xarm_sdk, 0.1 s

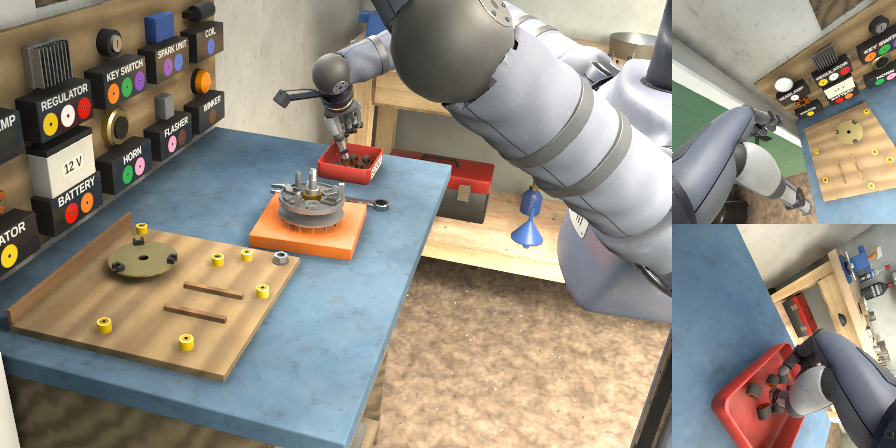R 510 -461 36, -29 -7 -96, 25 -97 0, 10, tips 15 29 124, 15 63 126, 7 44 65, -10 42 57, -22 41 52. L 580 119 443, 0 0 -100, -100 -9 0, 96, tips 15 12 123, 21 -106 124, 4 -106 125, -13 -107 122, -28 -104 102. Base. Camera 331 877 570, 12 -88 -46, -98 -17 6
right.set_servo_cartesian([509.5, -460.6, 36.0, -180.0, 17.2, 14.3])
right.set_gripper_position(85)
right.move_thumb(15.2, 28.8, 124.4)
right.move_index(15.4, 62.9, 125.8)
right.move_middle(6.8, 43.9, 64.9)
right.move_ring(-9.6, 41.7, 57.5)
right.move_little(-21.7, 40.8, 52.1)
left.set_servo_cartesian([579.9, 118.7, 443.2, 179.9, -0.1, -84.9])
left.set_gripper_position(850)
left.move_thumb(15.1, 12.0, 123.1)
left.move_index(21.1, -105.7, 124.2)
left.move_middle(4.0, -106.2, 125.3)
left.move_ring(-12.6, -106.9, 121.5)
left.move_little(-28.1, -104.4, 102.2)
base.move(0.0, 0.0, 0.0)

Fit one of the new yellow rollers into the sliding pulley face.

right.set_servo_cartesian([514.9, -431.2, 68.3, -179.7, 13.9, 20.9])
right.set_gripper_position(158)
right.move_thumb(15.3, 23.4, 124.3)
right.move_index(14.9, 70.4, 125.9)
right.move_middle(6.3, 42.7, 70.1)
right.move_ring(-9.6, 39.6, 62.2)
right.move_little(-21.6, 39.8, 57.0)
left.set_servo_cartesian([579.5, 119.2, 443.3, 179.9, -0.1, -84.9])
